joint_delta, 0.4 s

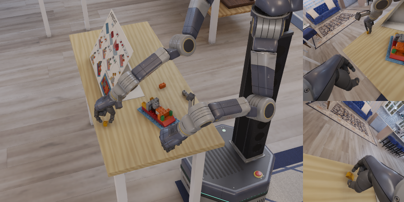R joints -32 54 28 26 -56 -55 60, 663 -38 24, 0 0 -100, 90 -44 0, 16, tips 15 25 124, 15 68 125, 7 44 74, -10 40 66, -22 39 60. L joints 56 30 -41 85 48 -89 -24, 479 270 112, -22 -19 -96, -92 37 13, 11, tips 15 -28 124, 15 -65 125, 6 -43 74, -10 -40 66, -22 -40 59. Torso joints 569. Base. Camera 861 1092 1111, -26 -71 -66, -93 36 -2

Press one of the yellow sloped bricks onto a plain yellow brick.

R502499498494498505506496t500504500i500495500m500500500r500500500l500500500 L500500500500500500500501t500500500i500501500m500500500r500500499l500500500 B500500500
